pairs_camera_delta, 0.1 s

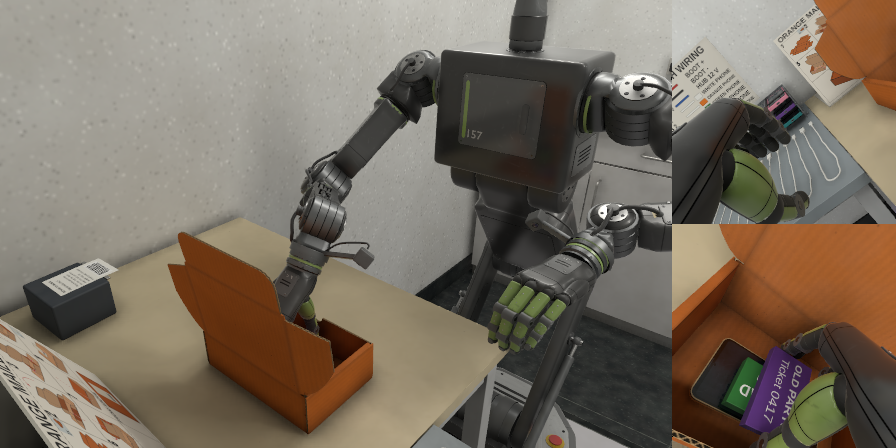R -74 209 851, 2 90 44, -65 34 -67, 96, tips 15 -10 124, 24 100 126, 6 104 125, -10 40 65, -21 39 58. L 238 156 713, -41 91 9, 69 24 69, 52, tips 15 -14 124, 21 -80 125, 4 -81 125, -12 -81 122, -27 -83 109. Base. Camera 1402, -2 -90 -44

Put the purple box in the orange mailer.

R: position x=-1 y=-18 z=-9 thumb thumb_x=+0 thumb_y=+0 thumb_z=+0 index index_x=+0 index_y=+4 index_z=-1 middle middle_x=+0 middle_y=+1 middle_z=+0 ring ring_x=+0 ring_y=+0 ring_z=+1 little little_x=+0 little_y=+0 little_z=+2 | L: position x=+0 y=+0 z=+0 thumb thumb_x=+0 thumb_y=+0 thumb_z=+0 index index_x=+0 index_y=+1 index_z=+0 middle middle_x=+0 middle_y=+0 middle_z=+0 ring ring_x=+0 ring_y=+0 ring_z=+0 little little_x=+0 little_y=+0 little_z=+0 | base forward=+0 left=+0 turn_left=+0.0
